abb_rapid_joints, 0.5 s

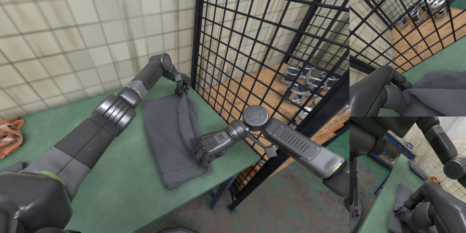R joints 64 27 -72 88 120 -76 -78, 362 14 860, -23 29 -93, -57 73 37, 1, tips 14 34 125, 21 50 125, 5 51 127, -12 47 122, -27 49 109. L joints 74 13 -37 32 60 -64 -36, 714 180 860, 0 0 -100, -78 63 0, 0, tips 16 -39 125, 23 -54 126, 5 -53 126, -13 -48 122, -28 -49 109. Torso joints 263. Base. Head 17 43. Camera 106 25 1353, 65 22 -73, 30 -96 -2
T_ROB_R: MoveAbsJ [64.4,26.7,-71.8,88.2,120.3,-75.7,-77.7], vmax, fine, tool0;
T_ROB_R: g_MoveTo 1.4;
T_ROB_R: Set_thumb [14.3,34.1,124.8];
T_ROB_R: Set_index [21.1,49.5,125.3];
T_ROB_R: Set_middle [5.0,51.4,127.3];
T_ROB_R: Set_ring [-12.4,47.3,121.7];
T_ROB_R: Set_little [-27.4,49.2,109.2];
T_ROB_L: MoveAbsJ [73.5,12.8,-37.1,32.3,59.7,-63.7,-35.6], vmax, fine, tool0;
T_ROB_L: g_MoveTo 0.0;
T_ROB_L: Set_thumb [16.3,-39.1,125.2];
T_ROB_L: Set_index [22.5,-54.1,126.4];
T_ROB_L: Set_middle [5.0,-52.9,126.0];
T_ROB_L: Set_ring [-12.8,-47.5,121.7];
T_ROB_L: Set_little [-27.9,-49.0,109.2];
Set_torso [262.8];
Set_base [0.0,0.0,0.0];
Set_head [17.2,42.9];

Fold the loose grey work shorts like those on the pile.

T_ROB_R: g_MoveTo 42.6;
T_ROB_R: Set_thumb [15.2,17.4,124.7];
T_ROB_R: Set_index [20.4,75.6,125.1];
T_ROB_R: Set_middle [3.5,75.5,125.2];
T_ROB_R: Set_ring [-12.1,75.2,121.4];
T_ROB_R: Set_little [-27.8,76.7,108.7];
T_ROB_L: g_MoveTo 44.7;
T_ROB_L: Set_thumb [15.4,-17.2,123.9];
T_ROB_L: Set_index [21.0,-75.7,125.0];
T_ROB_L: Set_middle [4.1,-75.2,125.1];
T_ROB_L: Set_ring [-11.9,-72.6,121.5];
T_ROB_L: Set_little [-28.4,-76.4,109.4];
Set_base [-0.1,0.0,0.0];
